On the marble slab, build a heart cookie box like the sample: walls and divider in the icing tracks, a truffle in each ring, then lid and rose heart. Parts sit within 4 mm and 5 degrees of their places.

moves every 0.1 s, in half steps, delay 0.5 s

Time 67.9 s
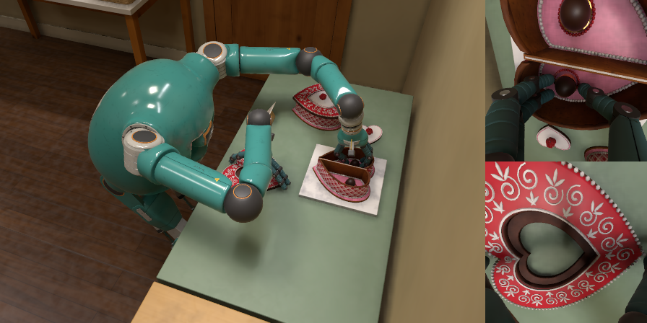C547 R507758477500600500584500445126t500399626i512602629m488602628e495700403 L582747480521598502406520527031t500525646i512476647m488476647e550700551

L523506548488446503500
L523516548488446503500
L523518546488446503500
L523520548490444502500
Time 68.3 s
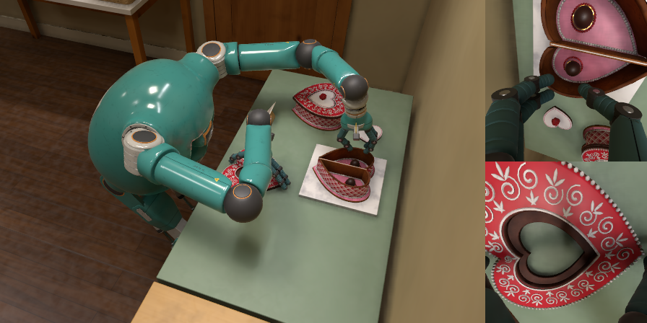C547 R506758476500600500584500445126t500399626i512602629m488602628e495700403 L583731483521598502403520516031t500525645i512476647m488476646e550692553

L523518548490444502500
L523518546490446502500
L523518548488446503500
L523520548488446503500
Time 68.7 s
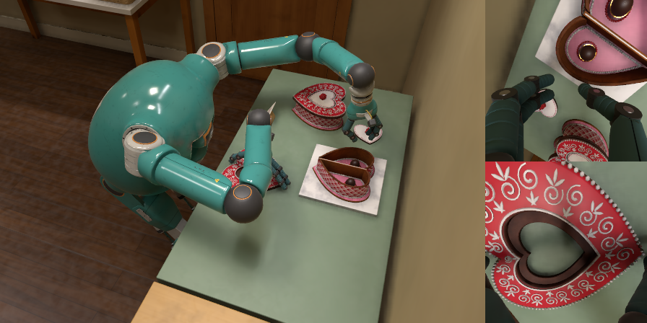C547 R506758477500600500584500445126t500399626i512602629m488602628e495701403 L588732493518598502405518475031t500525645i512476647m488476646e550692561

L523520548490446500500
L523518548490446500500
L523516546490446502500
L523516544490448502500
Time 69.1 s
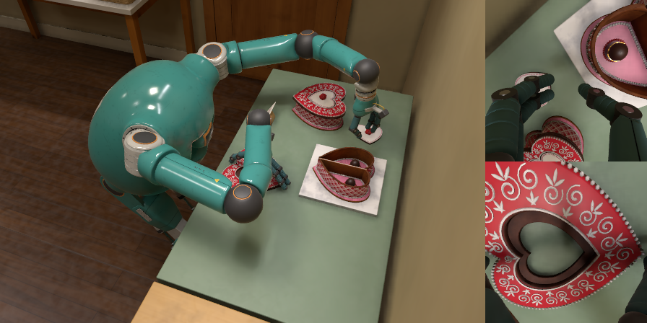C547 R506758477500600500584500445126t500399626i512602629m488602628e495701403 L593736503516599502423513438031t500525645i512476647m488476646e549695569

L520518543490452502500
L516514535492460502500
L512508524494472501500
L505504511498486500500
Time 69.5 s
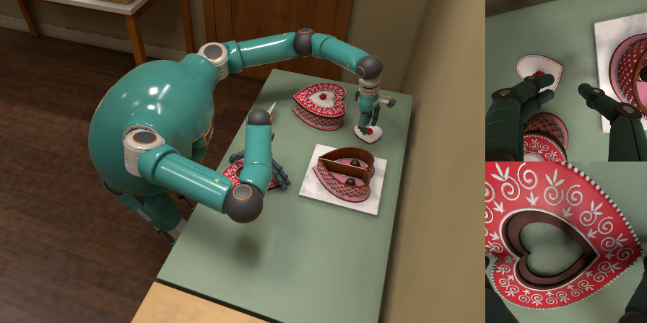C547 R506758477500600500584500445126t500399626i512602629m488602628e495701403 L598739512515599500449508414031t500525645i512476647m488476646e549697574

hold
hold
hold
Rt500505505i500494504m500494504
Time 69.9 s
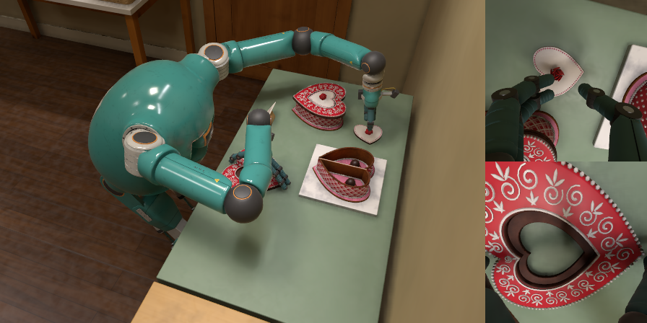C547 R506758477500600500584500445126t500399626i512602629m488602628e495701403 L602743522513599499485501401031t500525645i512476647m488476646e547699580

hold
Ri500494503m500494503
Rt500505504i500494503m500494503
Rt500505504i500494503m500494503
Rt500505504i500499500m500494504
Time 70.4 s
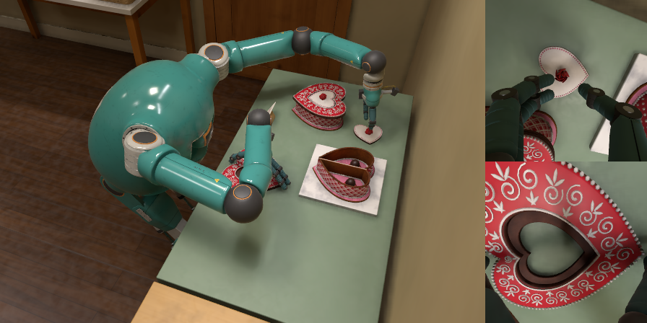C547 R506758477500600500584500445126t500399626i512602629m488602629e495701403 L603743523513599499489500401031t500525645i512476647m488476646e547699581

Rt500499500i500501500m500497502
Rt500504502i500496502m500497502
Rt500509505i500492505m500494503
Rt500513507i500489506m500491505
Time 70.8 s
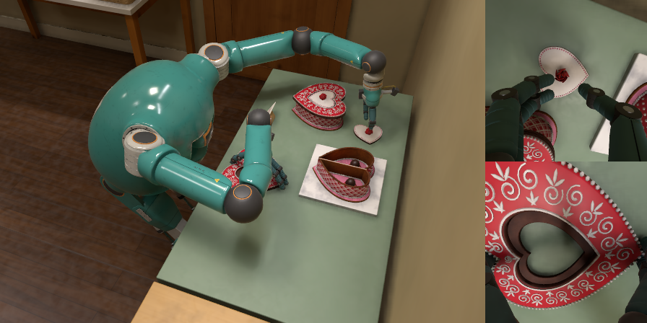C547 R507758477500600500584500445126t500405632i512593634m488593634e495701403 L603743523513599499489500401031t500525645i512476647m488476646e547699581

Rm500491505
hold
R500490500
R500470500
R504442499500504500500e497456503
R510416500498510500500
R518404500500520500500
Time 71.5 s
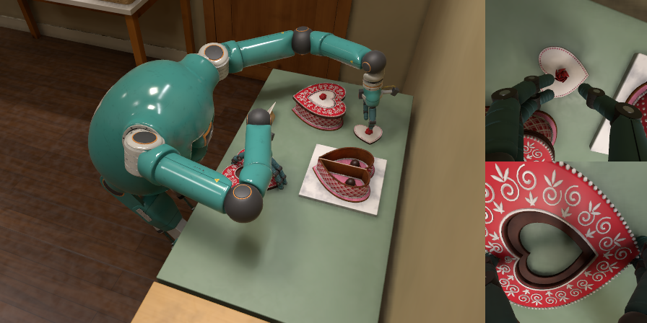C547 R506758477500600500584500445126t500408634i512590636m488589636e495701403 L603743523513599499489500401031t500525645i512476647m488476646e547699581

R528410498500534500500
R536426498498546500500t500509505i500492504m500493504
R541452499498552500500
R543476498500554500500
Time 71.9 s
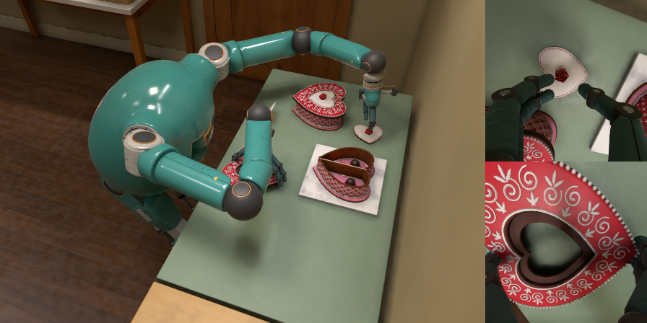C547 R507751476500600500583500445126t500410635i512589637m488588637e494696403 L603743523513599499489500401031t500525645i512476647m488476646e547699581

R544492496500554500500
R542498496500556500500e503486514
R543500498500556500500i500492505m500493504
R543498500500554498500
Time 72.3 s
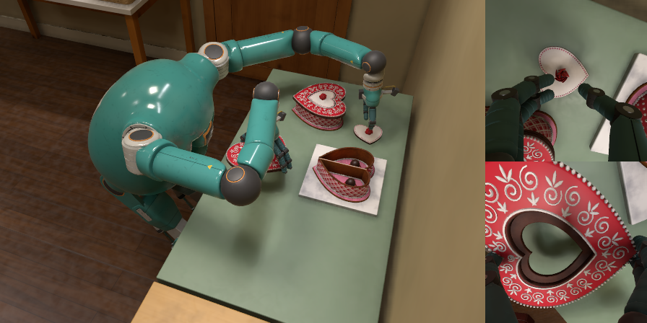C547 R513731476500600500565500424126t500411636i512588637m488587638e494684406 L603743523513599499489500401031t500525645i512476647m488476646e547698581

R543498498500554498500
R543500498500554498500t500510505i500492504m500493503
R543500498500554500500
R543500498500556500500
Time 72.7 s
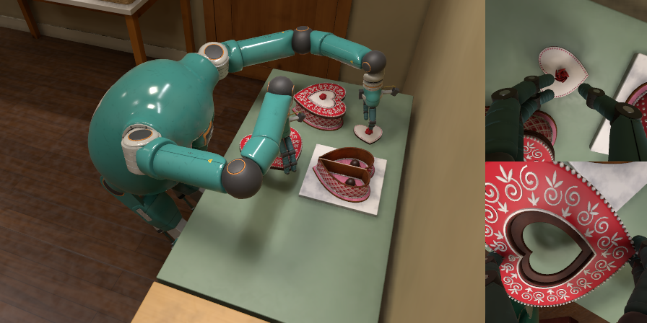C547 R521729476499600500533500406126t500412636i512587637m488587638e494682407 L603744523513599499489500401031t500525645i512476647m488476646e547699581

R542498496500556500500
R540498497498554499500
R541498499498554499500
R543498498500554498500e507488523
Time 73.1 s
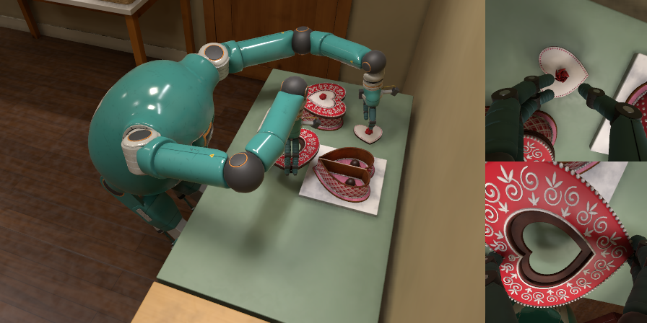C547 R530729475500600500493500400126t500412636i512586639m488586639e496681410 L603743523513599499489500401031t500525645i512476647m488476646e547699581

R543500498500554498500
R543498498500556498500
R543500498500556500500
R543500498500554498500
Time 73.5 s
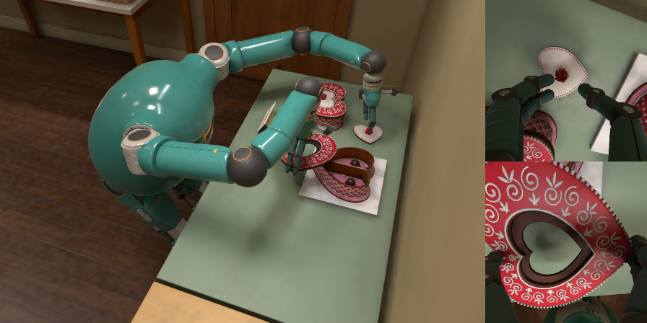C547 R540729475499600500449499414126t500412637i512586639m488585639e498680416 L603743523513599499489500401031t500525645i512476647m488476646e547699581

R543500498500554498500
R541498499500554498500
R542498496500554498500
R543498498500554498500
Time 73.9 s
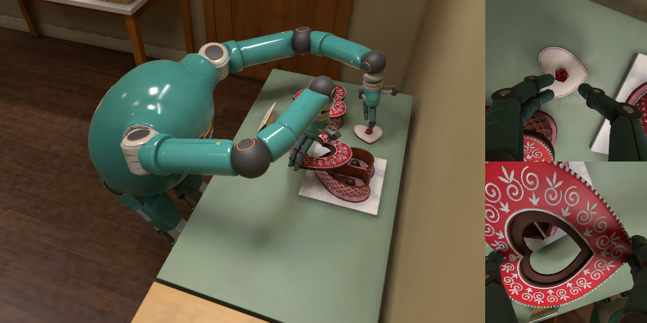C547 R550729475499600500418499443126t500413637i512586639m488585639e500679421 L603743523513599499489500401031t500525645i512476647m488476646e547699581

R543498498500556498500
R541498499500554498500
R538502497500552498500
R533512499498542499500
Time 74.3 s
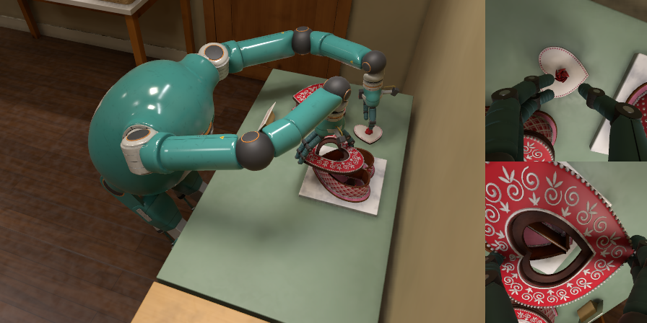C547 R559729474499600500402499480126t500413637i512586639m488585639e503679428 L603743523513599499489500401031t500525645i512476647m488476646e547699581

R520526499498526499500
R508528500500512500500
R502516500
R500502500500500498500
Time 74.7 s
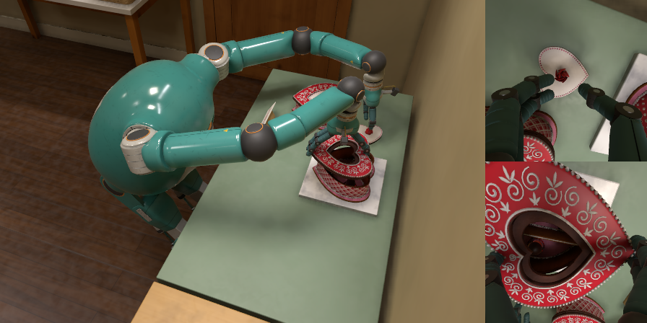C547 R567729474499600500401499516126t500413637i512586639m488585639e505680435 L603743523513599499489500401031t500525645i512476647m488476646e547699581

R500498500
hold
hold
R498506500 L507512504500498498500
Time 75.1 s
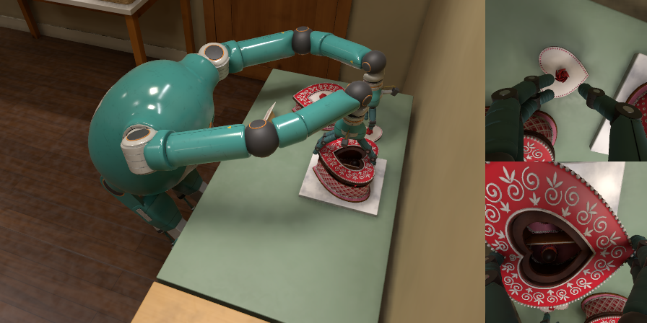C547 R572733474499600500407499538126t500413637i512586639m488585639e506684440 L603743523513599499489500401031t500525645i512476647m488476646e547699581

R494516501500498498500 L511526510
R496520501 L508538508
R498516500 L503540503
R500512500 L500538500
